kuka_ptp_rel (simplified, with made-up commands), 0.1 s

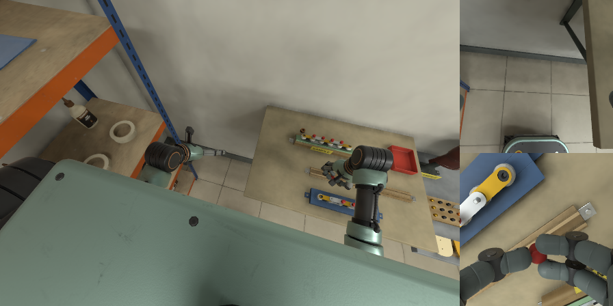R joints 2 13 108 10 -102 -52, 449 -310 972, 13 -6 -99, 58 82 3, 3, tips 0 -12 129, 12 8 130, -12 8 131. L joints -28 4 138 12 -72 96, 394 204 1040, 60 -17 -78, -2 -98 20, 126, tips 0 75 145, 12 -74 147, -12 -74 147. Torso joints 891. Base. Camera 113 18 1633, 44 13 -89, 29 -96 0

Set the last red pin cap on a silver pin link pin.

R: PTP_REL {A1 -1.07, A2 0.92, A3 0.50, A4 0.55, A5 0.77, A6 4.39}
R: GRIP(0.0)
L: PTP_REL {A1 0.00, A2 -0.16, A3 0.02, A4 -0.08, A5 -0.04, A6 -0.13}
